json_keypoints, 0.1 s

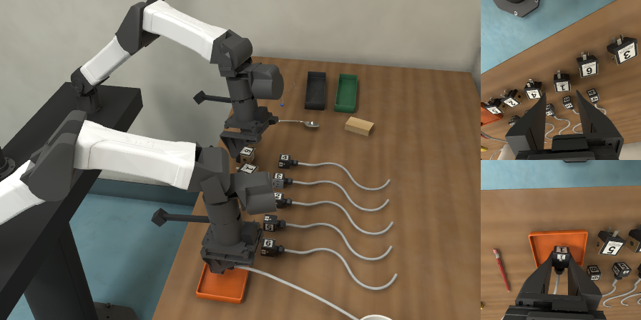R 537 -178 844, 16 5 -99, 12 99 7, 27. L 519 148 888, 20 -6 -98, 34 94 1, 56. Camera 709 -816 1610, -15 78 -61, 98 18 -1
{"right": {"points": [518.2, -183.4, 962.1, 534.5, -201.3, 842.2, 540.2, -154.5, 845.3]}, "left": {"points": [494.6, 155.1, 1005.2, 531.8, 183.2, 888.3, 506.4, 111.8, 887.6]}}

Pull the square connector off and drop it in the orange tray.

{"right": {"points": [520.8, -183.7, 950.0, 538.8, -196.4, 830.5, 543.3, -159.4, 833.1]}, "left": {"points": [476.8, 154.9, 1027.7, 514.0, 182.8, 910.8, 488.4, 111.4, 910.2]}}
